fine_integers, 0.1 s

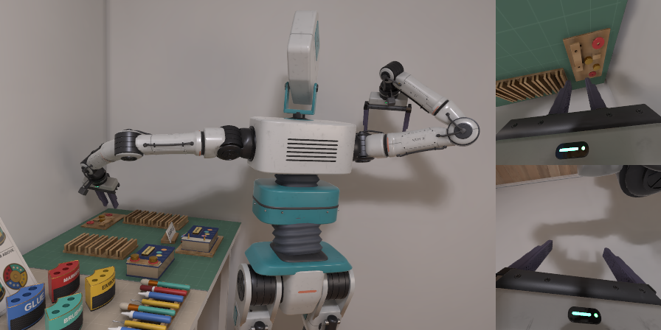R 152 -391 475, 46 -32 -82, 58 81 1, 128. L 479 652 94, 61 -18 -77, 38 92 9, 35. Base. Camera -1095 462 561, 95 -24 -17, -23 -97 6
15165,-39091,47472,7841,24345,-2330,12800,47881,65160,9361,5181,23985,-652,3508,0,0,0

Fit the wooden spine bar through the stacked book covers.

15161,-39077,47498,7847,24344,-2346,12800,47984,66275,6747,5080,23826,-513,3508,-15,-3,2
